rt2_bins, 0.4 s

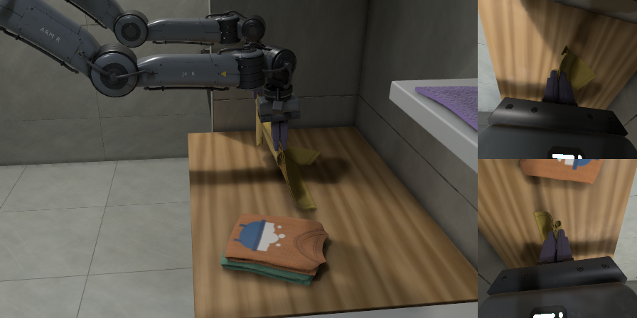R 670 -162 989, 7 0 -100, -100 0 -7, 7. L 670 224 988, 7 0 -100, 100 0 7, 6. Base. Camera 449 -1208 1484, 10 89 -45, 99 -11 0

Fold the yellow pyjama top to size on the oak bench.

0 104 128 155 128 108 128 234 104 129 155 127 108 128 242 128 128 128
